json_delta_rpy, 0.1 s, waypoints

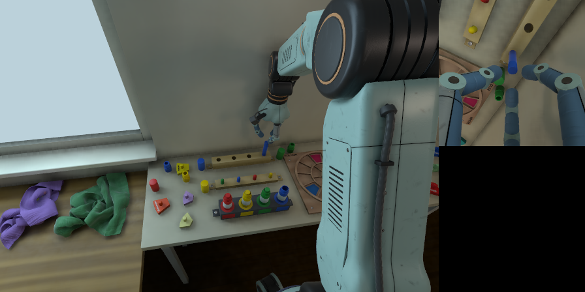R 427 -223 139, -1 1 -100, 94 -33 -1, 29, tips 0 -22 146, 20 11 147, -19 11 147. Base. Camera 45 172 661, 59 -32 -74, -47 -88 0

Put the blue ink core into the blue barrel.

{"arm": {"position": {"x": 0.9, "y": -1.0, "z": -3.5}, "rotation": {"roll": -0.4, "pitch": -0.2, "yaw": -0.1}, "grip": 0.21, "thumb": {"thumb_x": 0.0, "thumb_y": 0.5, "thumb_z": -0.1}, "index": {"index_x": 1.1, "index_y": 0.3, "index_z": 0.2}, "middle": {"middle_x": -1.4, "middle_y": 0.7, "middle_z": 0.2}}, "base": {"forward": -0.1, "left": 0.2, "turn_left": 0.0}}
